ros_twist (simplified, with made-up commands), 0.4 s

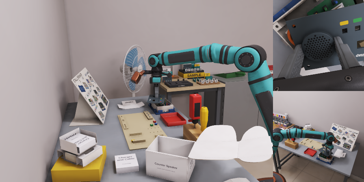R 502 -667 94, 0 0 -100, 41 91 0, 54. Camera 998 720 515, -24 -94 -26, -96 26 -4

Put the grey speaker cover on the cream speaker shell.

twist: {linear: {x: -0.029, y: -0.032, z: -0.023}, angular: {x: 0.00, y: 0.00, z: 0.44}}
gripper: {position: 0.044}
